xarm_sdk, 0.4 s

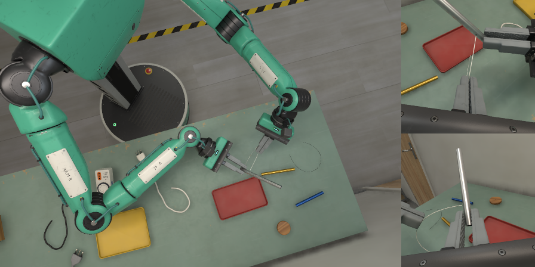R 666 -144 971, 98 -1 -20, -1 -100 0, 11. L 693 -53 968, -1 -72 -70, -100 -2 3, 1. Camera 566 -242 1824, -9 16 -98, 87 49 0
right.set_servo_cartesian([666.3, -143.9, 971.2, -179.9, -78.2, -0.8])
right.set_gripper_position(86)
left.set_servo_cartesian([692.8, -53.0, 968.0, 177.6, -45.7, -87.1])
left.set_gripper_position(8)

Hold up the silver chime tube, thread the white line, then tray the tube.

right.set_servo_cartesian([666.4, -143.9, 971.2, -179.9, -78.2, -0.7])
right.set_gripper_position(0)
left.set_servo_cartesian([692.6, -56.8, 968.1, 177.6, -45.7, -87.2])
left.set_gripper_position(38)
